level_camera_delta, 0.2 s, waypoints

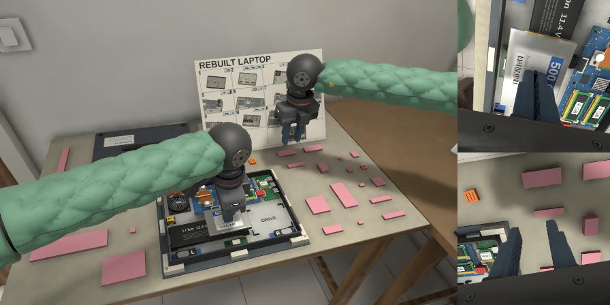R 188 530 663, 0 100 0, 94 0 33, 31. L 2 552 405, 0 100 -1, -25 1 97, 3. Camera 635, 1 66 75, 100 -1 0

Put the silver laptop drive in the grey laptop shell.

R500500500500500500500 L552500519500500500497
